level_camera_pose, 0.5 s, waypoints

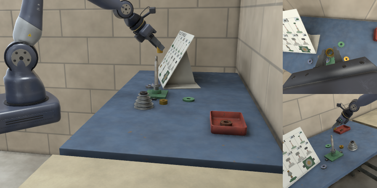R 77 149 1294, 67 70 24, 34 -1 -94, 25. Base. Camera 382, 0 27 96, 100 1 0
R519537573567570524534499406025 B500500500

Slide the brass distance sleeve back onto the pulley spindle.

R516541587564570531544499410002
